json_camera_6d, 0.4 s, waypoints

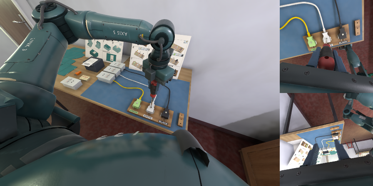R 497 24 294, -61 30 74, -39 70 -60, 44. L 63 -19 408, 1 65 76, 63 59 -51, 33. Base. Head 23 49. Camera 482, 0 -66 -75
{"right": {"position": [0.497, 0.024, 0.294], "rotation": [0.692, 0.652, 0.311, -0.388, 0.699, -0.601], "gripper": 0.044}, "left": {"position": [0.063, -0.019, 0.408], "rotation": [0.773, -0.489, 0.404, 0.634, 0.585, -0.505], "gripper": 0.033}, "base": [0.000, 0.000, 0.000], "head": [0.399, 0.849]}

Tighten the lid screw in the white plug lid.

{"right": {"position": [0.497, 0.024, 0.294], "rotation": [0.692, 0.652, 0.311, -0.388, 0.698, -0.601], "gripper": 0.045}, "left": {"position": [0.062, -0.021, 0.407], "rotation": [0.641, -0.592, 0.489, 0.768, 0.481, -0.424], "gripper": 0.000}, "base": [0.000, 0.000, 0.000], "head": [0.397, 0.849]}
